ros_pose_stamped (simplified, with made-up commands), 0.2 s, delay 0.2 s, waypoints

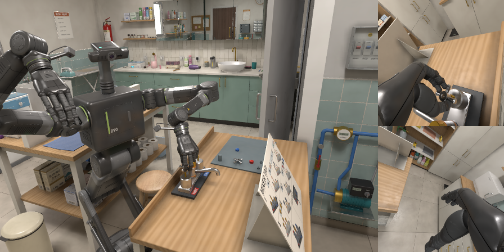R 368 -343 464, 0 0 -100, 100 0 0, 96, tips 15 -12 123, 21 106 124, 4 106 125, -13 107 122, -28 104 102. L 431 71 129, 5 -2 -100, -91 41 -5, 24, tips 14 -19 124, 23 -58 125, 6 -58 125, -10 -43 56, -22 -41 51. Base. Camera 1116 -592 703, -65 66 -37, 72 69 -4
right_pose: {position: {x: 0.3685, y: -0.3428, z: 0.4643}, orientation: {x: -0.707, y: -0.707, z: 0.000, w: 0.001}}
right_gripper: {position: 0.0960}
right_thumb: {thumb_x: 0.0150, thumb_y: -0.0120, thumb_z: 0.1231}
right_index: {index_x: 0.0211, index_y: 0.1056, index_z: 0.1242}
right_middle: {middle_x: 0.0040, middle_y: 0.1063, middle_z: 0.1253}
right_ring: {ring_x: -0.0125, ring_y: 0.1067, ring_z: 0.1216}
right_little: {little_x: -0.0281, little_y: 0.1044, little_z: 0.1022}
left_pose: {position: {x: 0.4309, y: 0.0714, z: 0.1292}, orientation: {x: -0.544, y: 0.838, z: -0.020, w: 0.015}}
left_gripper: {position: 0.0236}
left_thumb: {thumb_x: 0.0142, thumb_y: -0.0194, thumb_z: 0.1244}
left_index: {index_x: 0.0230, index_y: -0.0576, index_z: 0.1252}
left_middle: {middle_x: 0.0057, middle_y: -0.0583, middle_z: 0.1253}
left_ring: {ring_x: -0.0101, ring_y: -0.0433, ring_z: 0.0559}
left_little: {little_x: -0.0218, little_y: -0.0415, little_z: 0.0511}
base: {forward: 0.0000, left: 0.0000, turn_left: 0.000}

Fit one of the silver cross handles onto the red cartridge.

right_pose: {position: {x: 0.3694, y: -0.3433, z: 0.4645}, orientation: {x: -0.707, y: -0.707, z: 0.000, w: 0.001}}
left_pose: {position: {x: 0.4337, y: 0.0685, z: 0.1252}, orientation: {x: -0.549, y: 0.835, z: -0.034, w: 0.013}}
left_gripper: {position: 0.0093}
left_thumb: {thumb_x: 0.0149, thumb_y: -0.0375, thumb_z: 0.1204}
left_index: {index_x: 0.0220, index_y: -0.0495, index_z: 0.1226}
left_middle: {middle_x: 0.0055, middle_y: -0.0499, middle_z: 0.1216}
left_ring: {ring_x: -0.0102, ring_y: -0.0436, ring_z: 0.0556}
left_little: {little_x: -0.0214, little_y: -0.0415, little_z: 0.0511}
base: {forward: 0.0001, left: -0.0003, turn_left: 0.000}
